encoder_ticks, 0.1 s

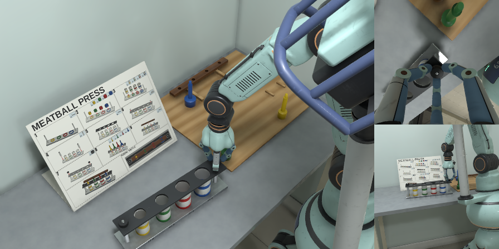R joints -11 6 130 -3 35 -164, 323 68 119, 0 1 -100, -100 5 0, 25, tips 0 -20 147, 18 10 147, -18 10 146. Torso joints 239. Base. Camera -61 787 1128, 39 -57 -73, -83 -56 0
1921,2116,3529,2018,2443,181,25,0,-20,147,18,10,147,-18,10,146,239,0,0,2048

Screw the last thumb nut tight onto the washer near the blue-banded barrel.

1920,2115,3530,2017,2441,417,7,0,-8,143,7,4,141,-7,4,141,239,0,0,2048
